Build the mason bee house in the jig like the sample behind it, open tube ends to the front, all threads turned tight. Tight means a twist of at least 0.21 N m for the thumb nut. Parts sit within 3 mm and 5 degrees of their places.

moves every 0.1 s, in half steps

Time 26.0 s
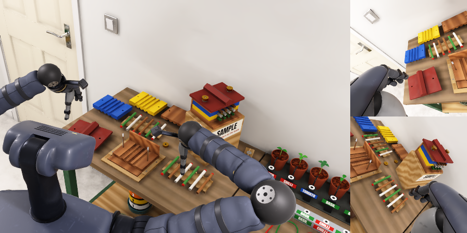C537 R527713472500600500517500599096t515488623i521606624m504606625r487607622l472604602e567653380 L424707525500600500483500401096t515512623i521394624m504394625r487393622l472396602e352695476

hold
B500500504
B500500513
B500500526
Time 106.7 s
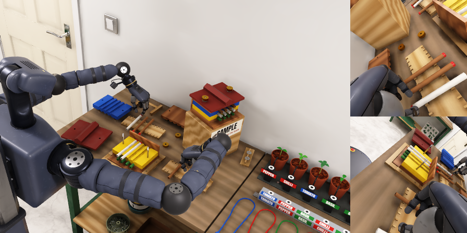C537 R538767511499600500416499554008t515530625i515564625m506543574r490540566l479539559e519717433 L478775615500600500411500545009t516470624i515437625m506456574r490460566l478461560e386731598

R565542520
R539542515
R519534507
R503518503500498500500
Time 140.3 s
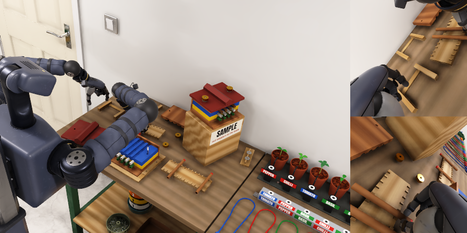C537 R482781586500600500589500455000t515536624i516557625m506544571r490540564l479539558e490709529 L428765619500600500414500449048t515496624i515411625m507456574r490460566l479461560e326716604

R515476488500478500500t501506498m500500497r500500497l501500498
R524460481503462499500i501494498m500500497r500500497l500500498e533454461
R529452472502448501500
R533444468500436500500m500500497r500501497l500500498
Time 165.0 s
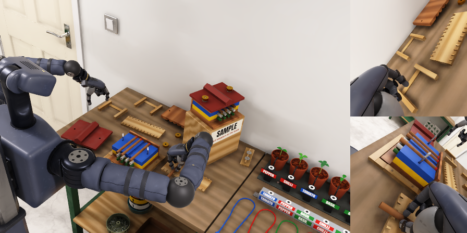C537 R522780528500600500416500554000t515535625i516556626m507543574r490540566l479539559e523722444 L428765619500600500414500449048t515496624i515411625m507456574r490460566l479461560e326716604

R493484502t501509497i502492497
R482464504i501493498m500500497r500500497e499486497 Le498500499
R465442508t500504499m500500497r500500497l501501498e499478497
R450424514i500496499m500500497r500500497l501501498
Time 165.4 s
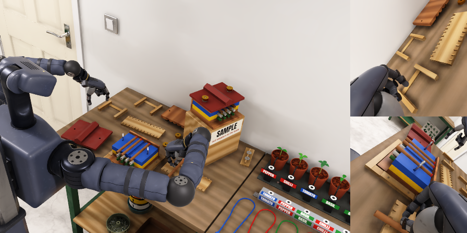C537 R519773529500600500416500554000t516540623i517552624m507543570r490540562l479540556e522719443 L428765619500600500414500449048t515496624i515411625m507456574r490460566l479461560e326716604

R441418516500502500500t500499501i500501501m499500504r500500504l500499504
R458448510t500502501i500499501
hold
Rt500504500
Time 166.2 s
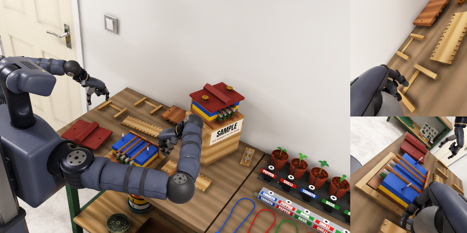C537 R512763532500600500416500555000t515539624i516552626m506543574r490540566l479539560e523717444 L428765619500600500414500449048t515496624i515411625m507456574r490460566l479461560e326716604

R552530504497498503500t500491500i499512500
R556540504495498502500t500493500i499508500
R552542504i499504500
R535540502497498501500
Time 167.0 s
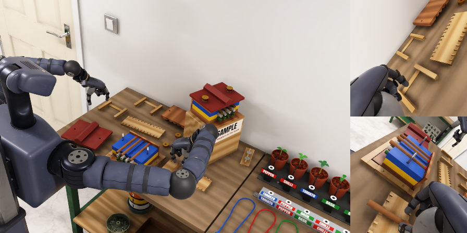C537 R526775533497600496415500553008t515530624i515563625m506544574r490540566l479539560e524720451 L428765619500600500414500449048t515496624i515411625m507456574r490460566l479461560e326716604

hold
hold
R498506499503502499500
R496512499506502496500
R496520499
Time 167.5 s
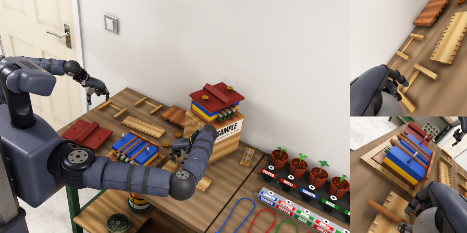C537 R525776533499600498416500554008t515530624i515563625m506544574r490540566l479539560e524721450 L428765619500600500414500449048t515496624i515411625m507456574r490460566l479461560e326716604

R498522499
R500522500501500498500
R500516500
hold
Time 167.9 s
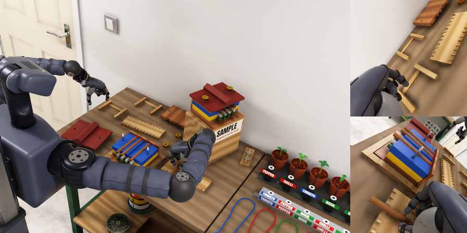C537 R525780533500600499416501554008t515530624i515563625m506544574r490540566l479539560e524722449 L428765619500600500414500449048t515496624i515411625m507456574r490460566l479461560e326716604

hold
R500500500t500504500i501496500
Rt500505500i501495500
hold
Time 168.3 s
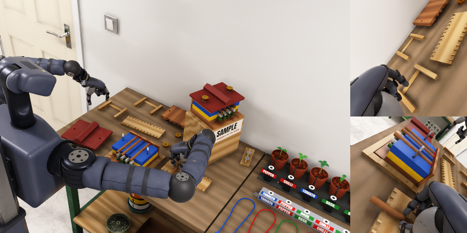C537 R525781533500600499416501554003t515534624i516559626m506544574r490540566l479539560e524722449 L428765619500600500414500449048t515496624i515411625m507456574r490460566l479461560e326716604

Rt500504500i500495500
Rt500504500i500495500
Rt500504500i500495500
Rt500502499i500497499
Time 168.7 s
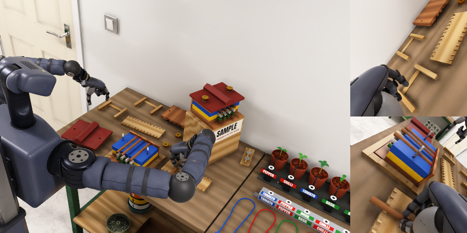C537 R525781533500600499416500554000t515536625i516557626m506543574r490540566l479539560e524722449 L428765619500600500414500449048t515496624i515411625m507456574r490460566l479461560e326716604

Rt500506498i501493497m501500497r500501498l500501498
R498498499r500500497l501500497
R490486503t500507498i501493498m500500497l501500497
R483472506t501506498m500500497r500500497l501500497
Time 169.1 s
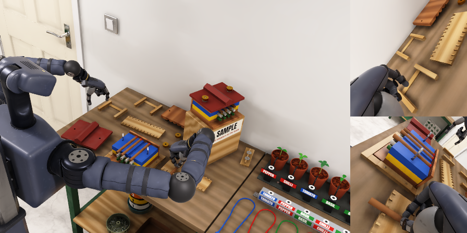C537 R524779533500600499416501554000t515540623i517552624m506544571r491540563l479539557e524722449 L428765619500600500414500449048t515496624i515411625m507456574r490460566l479461560e326716604

R467452514m500500497r500500497e500480500 Le498500499
R453438519m500500497l500500498
R444432520500502500500t500499501i500500501m500500505r499500504l500500504
R461456513t500501501i500499501
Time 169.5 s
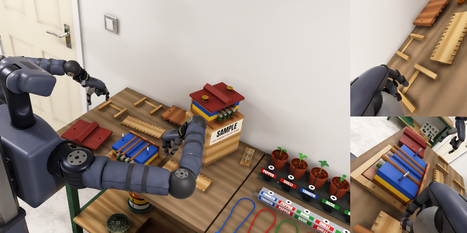C537 R514766537501600500416501555000t515539624i517552626m506543571r490540563l479539557e524718449 L428765619500600500414500449048t515496624i515411625m507456574r490460566l479461560e326716604

Rl500500504
R500500500t500504500
R502500501500500500500t500501499i500497499
R508502501503500497500t500500499i500499500
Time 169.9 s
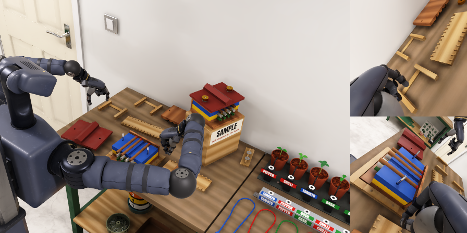C537 R514766537501600500416501555000t515539624i517551625m506544574r490540566l479539560e524717450 L429765619500600500414500449048t515496624i515411625m507456574r490460566l479461560e326716604

R517504500511498493500t500495500i499506501
R532514499517498489500t500492500i498514501
R547524500523498485500t500492500i498513500
R553528500527496484500i499508499
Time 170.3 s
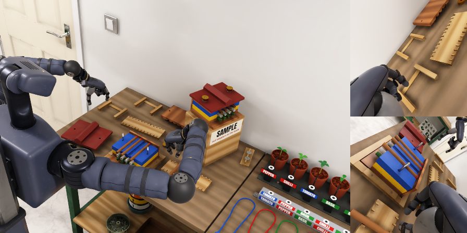C537 R522769538509599513416501554007t515531624i515562626m506544574r490540566l479539560e523719446 L428765619500600500414500449048t515496624i515411625m507456574r490460566l479461560e326716604

R551528502526496486500
R537528503519498490500
R523528502511500493500
R510518502
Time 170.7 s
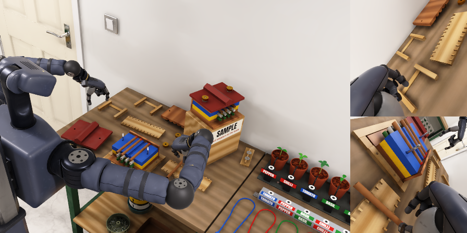C537 R529775539515596525415500552009t515530624i515564625m506544574r490540566l479539560e522722442 L428765619500600500414500449048t515496624i515411625m507456574r490460566l479461560e326716604

hold
hold
hold
hold
R497506501503502497500
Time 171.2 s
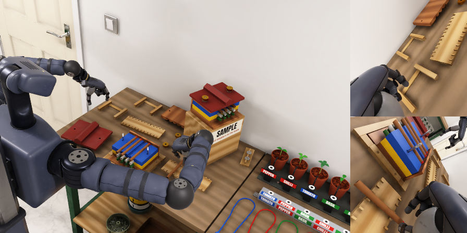C537 R529775539516595526415500553009t515530624i515564625m506544574r490540566l479539560e522722442 L428765619500600500414500449048t515496624i515411625m507456574r490460566l479461560e326716604

R497512503507502494500
R497518501506502496500
R499522502505502498500
R501520503
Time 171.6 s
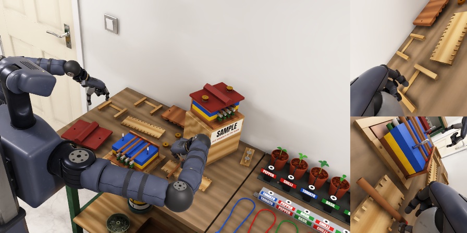C537 R529779539519594529416500554009t515530624i515564625m506544574r490540566l479539560e522723440 L428765619500600500414500449048t515496624i515411625m507456574r490460566l479461560e326716604

R501514503
R499508502
hold
R500500500
Rt500504500i500497500
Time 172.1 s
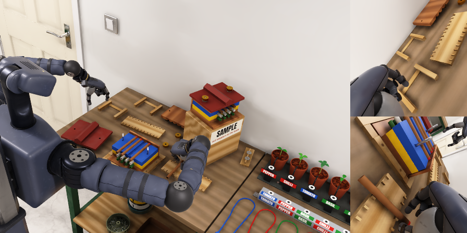C537 R529781540519594529416500554009t515530624i515564625m506544574r490540566l479539560e522723441 L428765619500600500414500449048t515496624i515411625m507456574r490460566l479461560e326716604

Rt500505500i500496500
Ri500496500
Rt500504500i500495500
Rt500504500i500495500
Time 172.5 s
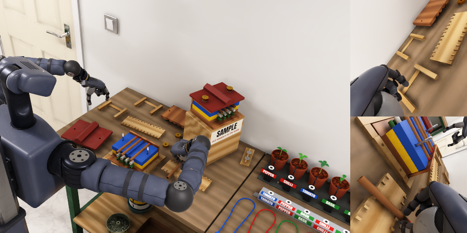C537 R529781540519594529416500554001t515535624i516558626m506544574r490540566l479539560e522723441 L428765619500600500414500449048t515496624i515411625m507456574r490460566l479461560e326716604

Rt500499500i500495500
Rt500501500i500498500
Rt501505498i501495498m500500498r500500499l500500499
R500496500i501497498m500500497r500500497l500500497
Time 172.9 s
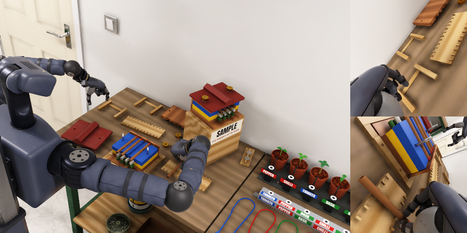C537 R529781540519594529416500554000t515535624i516556626m506544573r490540565l479539559e522723441 L428765619500600500414500449048t515496624i515411625m507456574r490460566l479461560e326716604

R492482504t501506499i501496499m500500497
R481464510t500505499m500500497r500500497
R467442520i500495499m500500497r500501498l501501498
R454426528500502500500e503476514 Le498500499
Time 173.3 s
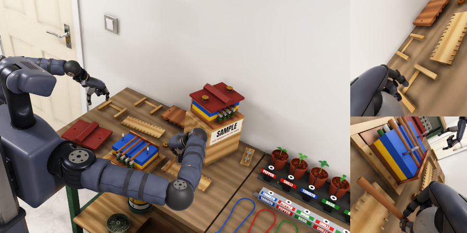C537 R524771543519594530416500554000t515536624i516557626m506544569r490540562l479540556e522722441 L428765619500600500414500449048t515496624i515411625m507456574r490460566l479461560e326716604

R443418532
R435418531
R423428529
R413442528499502502500
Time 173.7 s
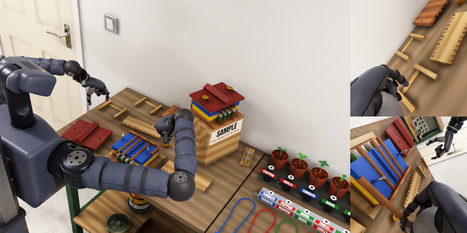C537 R509755549519594529416500555000t515536624i516557626m506544569r490541561l479540555e523717446 L428765619500600500414500449048t515496624i515411625m507456574r490460566l479461560e326716604

R403470520
R400500512500502500500e502486522
R409534503500502500500
R428554499t501505499i501494498m500500499r500501499l500500499
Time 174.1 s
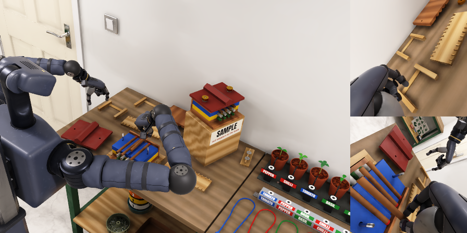C537 R489757551520594528417500556000t515536624i516557626m506544569r490541561l479540555e524714450 L428765619500600500414500449048t515496624i515411625m507456574r490460566l479461560e326716604

R458554497
R483540500
R496522500m500500499r500500499
R498508499t501506498
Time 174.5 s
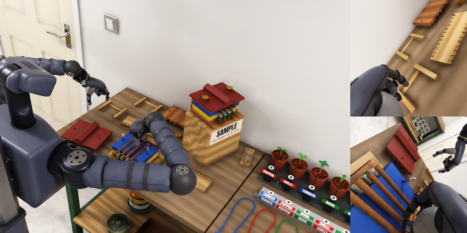C537 R486765551519594529417500556000t516539624i517552624m507544568r490541560l479540554e524717452 L428765619500600500414500449048t515496624i515411625m507456574r490460566l479461560e326716604

Rm500500499
Rt500503499i501497499m500500499r500500499l500500499
R503496499t499501501i500499501m500500507r500499506l500499505
R508484495
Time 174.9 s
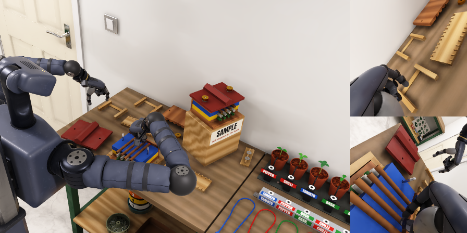C537 R486764551519594528417500556000t515539624i517553625m507544571r490540563l478539557e524717452 L428765619500600500414500449048t515496624i515411625m507456574r490460566l479461560e326716604

R511478493t500503501i500498501
R506486496t500502499
Rt500508497i501492497m500500498r500500499l501500499
Ri501492497m500500497r500500497l501500497
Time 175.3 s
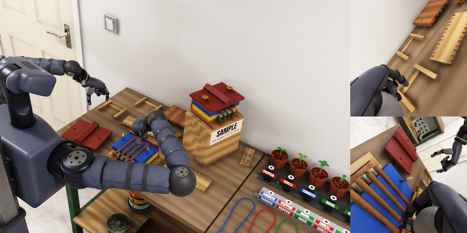C537 R487762550519594528417500556000t515539625i517550625m507544573r490540565l479539559e524716450 L428765619500600500414500449048t515496624i515411625m507456574r490460566l479461560e326716604

R497500497497500501500t500506499i500497499m500500497
R487500484494500504500t501505499i500499500m500500498
R472500471488500508500t501505499i500501500m500499500l500500501
R457500454483500513500m500500501r500500501
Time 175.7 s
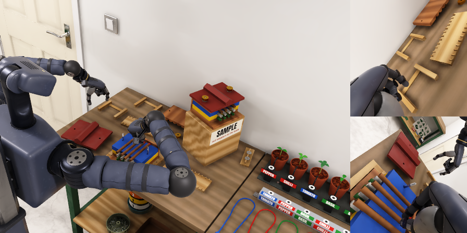C537 R483762545515596522417500556000t515539625i517550625m507544571r490540563l479539557e524716449 L428765619500600500414500449048t515496624i515411625m507456574r490460566l479461560e326716604

R449500443477500515500t501506498i501498499m500500501
R446502438475502516500t500503499i500501500m500500501r500500501
R446508438477502517500m500500501r500500501l500500501
R452522440480500514500m500500502r500500502
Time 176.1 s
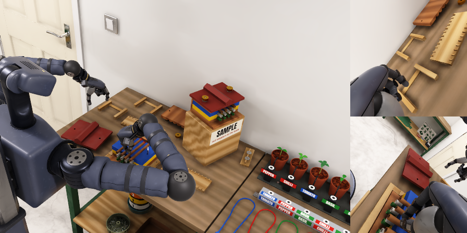C537 R471763532504600506418500557000t514539625i517550625m507544572r490540564l479539558e523717446 L428765619500600500414500449048t515496624i515411625m507456574r490460566l479461560e326716604

R463532450485500512500l500500501
R480536473491500507500e498504489
R498530495
R505516508
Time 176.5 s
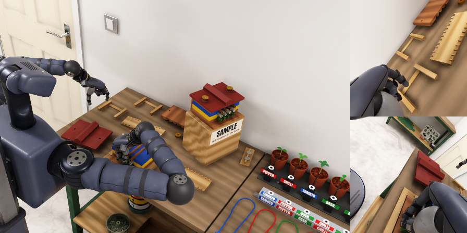C537 R468770527500600500418500557000t514539625i517550625m507544574r490540566l478539559e522718443 L428765619500600500414500449048t515496624i515411625m507456574r490460566l479461560e326717604

R508506514i500502500
R508500514
R507498509
R504500506
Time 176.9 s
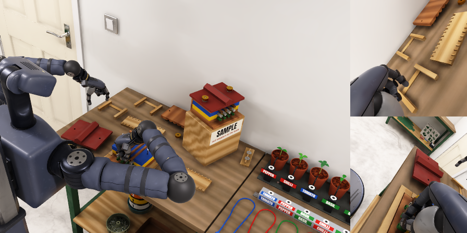C537 R469770529500600500418500557000t514539625i517550625m507544574r490540566l478539559e523718446 L428765619500600500414500449048t515496624i515411625m507456574r490460566l479461560e326716604

hold
R500500500
hold
hold
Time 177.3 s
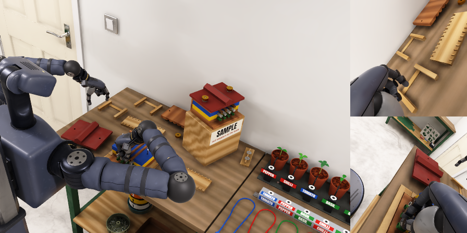C537 R469770529500600500418500557000t514539625i517550625m507544574r490540566l478539559e523718446 L428765619500600500414500449048t515496624i515411625m507456574r490460566l479461560e326717604

hold
hold
hold
Rt500503499
hold
hold
hold
Rt500504499
hold
hold
Rt500503499
hold
hold
Rt500504499
hold
hold
hold
Rt500503499
hold
hold
hold
hold
Rr500500499
hold
hold
Rm500500499
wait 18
Ri500502500
hold
hold
hold
hold
hold
hold
hold
hold
hold
hold
hold
hold
hold
hold
hold
hold
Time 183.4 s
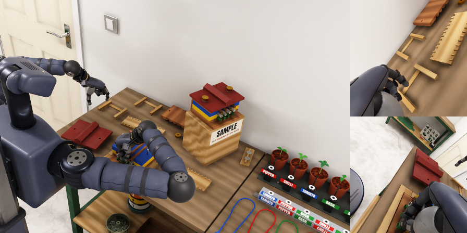C537 R469770529500600500418500557000t514539625i517550625m507544573r490540565l478539559e523718446 L428765619500600500414500449048t515496624i515411625m507456574r490460566l479461560e326717604

hold
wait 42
R498498495
R495492492
R496478494
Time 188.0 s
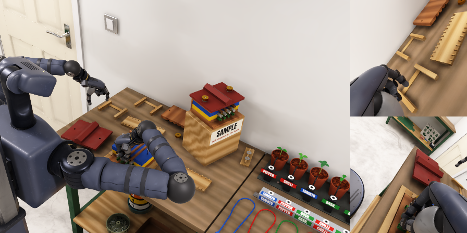C537 R469770528500600500418500557000t514539625i517550625m507544573r490540565l478539559e523718445 L428765619500600500414500449048t515496624i515411625m507456574r490460566l479461560e326717604

R500462504500504500500
R515448523503514497500
R531444543505526493500
R550460567507540492500t500494500i499511502m500500501
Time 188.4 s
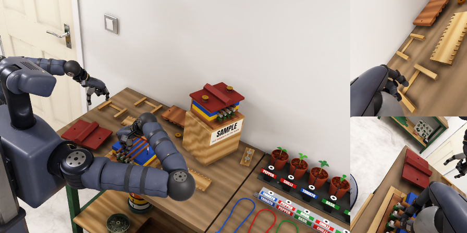C537 R472760533502600502424500565000t514539625i517550625m507544573r490540565l478539559e523715446 L428765619500600500414500449048t515496624i515411625m507456574r490460566l479461560e326717604

R564484587510550489500t500476501i498526503r500500501e507484534
R574504595511554487500t500466500i498536502e506482543
R576518594509554486500t501471499i499533499l500500501
R579524591508554484500
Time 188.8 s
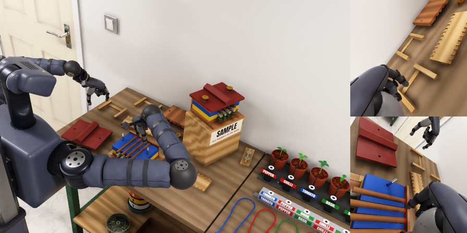C537 R487759552512599506454500589038t514509625i515581629m507544574r490540566l478539559e524712455 L428765619500600500414500449048t515496624i515411625m507456574r490460566l479461560e326717604

R582524590506554483500i500510497
R587524588506552483500i500503498
R590524586504552482500e496496580
R593522583502550484500t500501500e491492582
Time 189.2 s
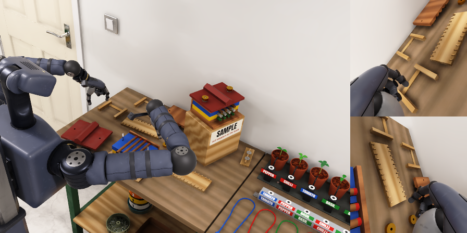C537 R506764571525597502491500600049t515503624i516590626m507544574r490540566l478539560e524712471 L428765619500600500414500449048t515496624i515411625m507456574r490460566l479461560e326716604

R594520581500548483500
R597520578498548482500
R599520577497548484500
R601520573497546484500e464508604
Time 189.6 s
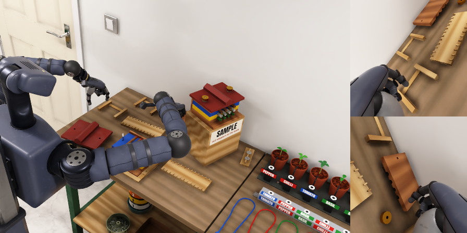C537 R526767588534593490526501597048t515504624i516590625m507544574r490540566l478539560e519712491 L428765619500600500414500449048t515496624i515411625m507456574r490460566l479461560e326716604

R598524570497544486500e454512607
R589526560496538488500
R574530547495530490500
R552530528497520490500
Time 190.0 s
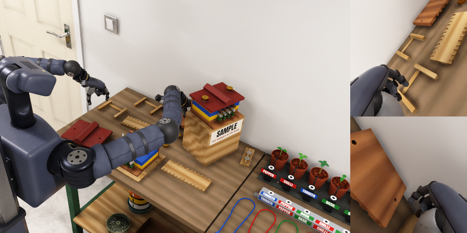C537 R545772601536590477552501585048t515504624i516590625m507544574r490540566l478539560e509716511 L428765619500600500414500449048t515496624i515411625m507456574r490460566l479461560e326716604

R532526512498510493500
R516518502
hold
R498502499500500500500
